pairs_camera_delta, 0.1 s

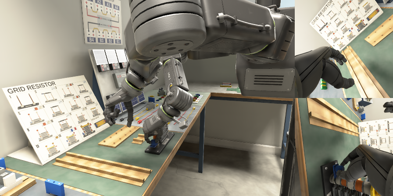R 21 162 791, 4 77 63, -98 15 -12, 5, tips 13 26 104, 13 50 105, 6 37 53, -8 35 48, -18 34 43. L -85 77 657, 2 98 21, 92 6 -38, 46, tips 13 -10 104, 20 -68 105, 6 -69 105, -8 -34 55, -18 -32 50. Base. Camera 378, -2 -98 -22

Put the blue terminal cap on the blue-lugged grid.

R: position x=+0 y=+0 z=+0 grip=-5 thumb thumb_x=+1 thumb_y=+6 thumb_z=-1 index index_x=+1 index_y=-6 index_z=-1 middle middle_x=+0 middle_y=+0 middle_z=+0 ring ring_x=+0 ring_y=+0 ring_z=+0 little little_x=+0 little_y=+1 little_z=+0 | L: position x=+0 y=+0 z=+0 grip=-8 thumb thumb_x=+0 thumb_y=-6 thumb_z=+0 index index_x=+0 index_y=+5 index_z=+0 middle middle_x=+0 middle_y=+6 middle_z=+0 little little_x=+0 little_y=+0 little_z=+0 | base forward=+0 left=+0 turn_left=+0.0
